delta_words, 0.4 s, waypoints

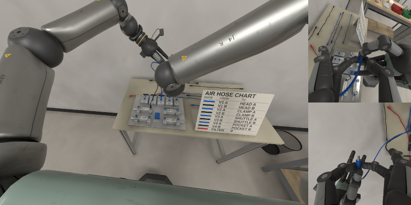R 74 288 497, 4 26 97, -27 93 -24, 10, tips 0 -16 128, 23 77 145, 0 12 130, -23 85 142. L 60 278 497, 72 67 -18, -2 -25 -97, 8, tips 0 16 144, 23 -84 143, 0 -10 147, -23 -78 145. Base. Head 6 49. Camera 1553, 0 76 65, 100 0 0

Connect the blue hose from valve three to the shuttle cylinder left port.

R right 0 tipaway 0 open 22t500491501i500520489m500511500r500512492 L right 0 close 8t500494498i500496497m500511496r500500500 B500500500 E500499
